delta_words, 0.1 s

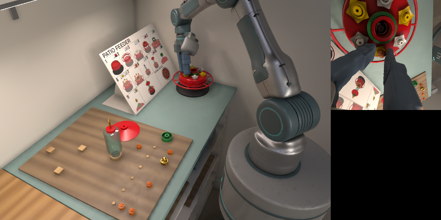R 93 581 1055, 11 96 -26, 36 -28 -89, 22. Base. Camera 694, -1 61 79, 100 1 0

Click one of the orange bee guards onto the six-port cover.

R left 1 up 10 away 1 B500500500
